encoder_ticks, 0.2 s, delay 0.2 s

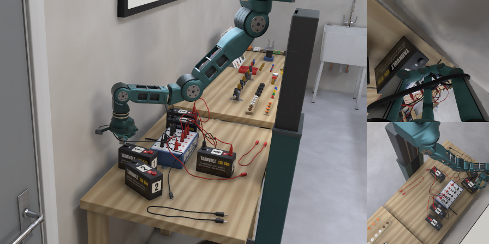R joints -36 36 60 -1 -95 114, 504 196 142, 14 -63 -76, 14 -75 65, 4, tips 0 -3 150, 12 7 151, -12 7 151. Torso joints 791. Base. Camera -135 1632 888, 25 -89 -39, -95 -29 6
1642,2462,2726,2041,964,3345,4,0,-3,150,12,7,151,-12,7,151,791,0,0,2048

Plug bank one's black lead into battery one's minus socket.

1643,2464,2677,2047,1015,3345,0,0,4,145,-2,-1,143,2,-1,143,791,0,0,2048
